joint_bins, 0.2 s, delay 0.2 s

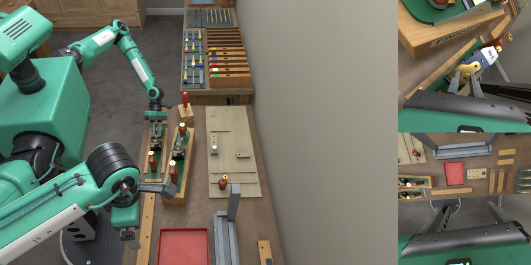R joints 13 118 9 118 125 -96 29, 376 -438 523, 0 0 -100, 0 -100 0, 110. L joints 69 69 -113 119 113 -31 -32, 371 209 73, -8 -70 -71, -76 -41 50, 24. Torso joints 691. Base. Camera 497 -705 1116, 7 65 -76, 99 -12 -1

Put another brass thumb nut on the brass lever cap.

128 128 128 128 128 128 128 255 123 129 135 129 122 126 55 41 128 128 128 128
